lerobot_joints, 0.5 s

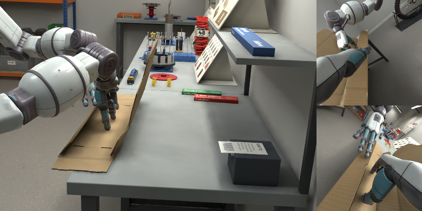R joints 68 30 -46 105 66 -75 -39, 660 3 762, 13 0 -99, 3 100 0, 54, tips 20 6 153, 20 108 154, 9 54 86. L joints 40 52 -22 124 70 -64 -40, 555 198 757, 18 -2 -98, -25 97 -6, 37, tips 72 -128 92, 38 -177 120, 5 -194 120. Torso joints 389. Base. Camera 867 -1323 1221, -3 96 -29, 100 5 4
{"right_j1.pos": 68.3, "right_j2.pos": 29.9, "right_j3.pos": -46.2, "right_j4.pos": 105.5, "right_j5.pos": 66.0, "right_j6.pos": -74.7, "right_j7.pos": -39.1, "right_grip.pos": 46, "right_thumb_x.pos": 19.7, "right_thumb_y.pos": 6.4, "right_thumb_z.pos": 152.8, "right_index_x.pos": 19.8, "right_index_y.pos": 107.8, "right_index_z.pos": 154.3, "right_middle_x.pos": 8.6, "right_middle_y.pos": 54.4, "right_middle_z.pos": 85.5, "left_j1.pos": 39.6, "left_j2.pos": 52.4, "left_j3.pos": -22.2, "left_j4.pos": 124.4, "left_j5.pos": 70.3, "left_j6.pos": -64.2, "left_j7.pos": -39.7, "left_grip.pos": 31, "left_thumb_x.pos": 72.3, "left_thumb_y.pos": -127.8, "left_thumb_z.pos": 92.1, "left_index_x.pos": 38.0, "left_index_y.pos": -176.9, "left_index_z.pos": 119.9, "left_middle_x.pos": 5.4, "left_middle_y.pos": -193.9, "left_middle_z.pos": 119.7, "t1.pos": 389.0, "forward.pos": 0.0, "left.pos": 0.0, "turn_left.pos": 0.0}

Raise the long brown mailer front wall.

{"right_j1.pos": 67.6, "right_j2.pos": 29.8, "right_j3.pos": -46.5, "right_j4.pos": 104.2, "right_j5.pos": 66.2, "right_j6.pos": -74.1, "right_j7.pos": -40.3, "right_grip.pos": 43, "right_thumb_x.pos": 21.7, "right_thumb_y.pos": 8.3, "right_thumb_z.pos": 153.8, "right_index_x.pos": 21.8, "right_index_y.pos": 107.2, "right_index_z.pos": 154.8, "right_middle_x.pos": 8.6, "right_middle_y.pos": 54.2, "right_middle_z.pos": 89.6, "left_j1.pos": 40.1, "left_j2.pos": 51.6, "left_j3.pos": -22.6, "left_j4.pos": 123.3, "left_j5.pos": 69.0, "left_j6.pos": -64.1, "left_j7.pos": -38.4, "left_grip.pos": 30, "left_thumb_x.pos": 72.0, "left_thumb_y.pos": -127.3, "left_thumb_z.pos": 92.9, "left_index_x.pos": 37.7, "left_index_y.pos": -176.6, "left_index_z.pos": 120.1, "left_middle_x.pos": -3.0, "left_middle_y.pos": -189.0, "left_middle_z.pos": 125.5, "t1.pos": 388.4, "forward.pos": 0.1, "left.pos": 0.0, "turn_left.pos": 0.0}
